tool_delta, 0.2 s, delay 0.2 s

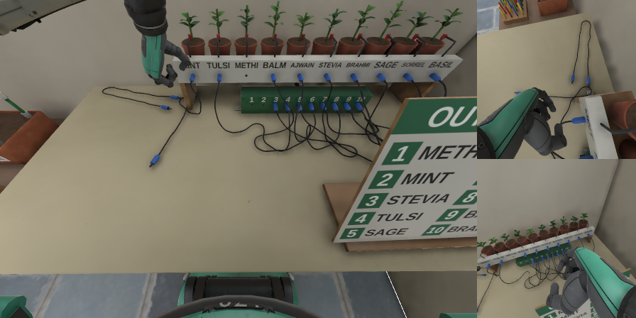R 289 -17 194, -61 76 21, 52 20 83, 14, tips 17 26 106, 17 68 108, 6 43 74, -10 41 66, -22 39 60. L -159 240 447, 44 79 43, 78 -57 24, 14, tips 17 -27 106, 17 -68 107, 6 -43 74, -10 -40 66, -21 -39 59. Base. Head 0 43. Camera 409, 0 82 57, 100 0 0

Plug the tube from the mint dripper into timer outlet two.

R500500500500500500501t500500499i499500500m500500500r500499500l500500500 L481485485505511466501t499500500i500500500m500500500r500500500l501500499 B500500500
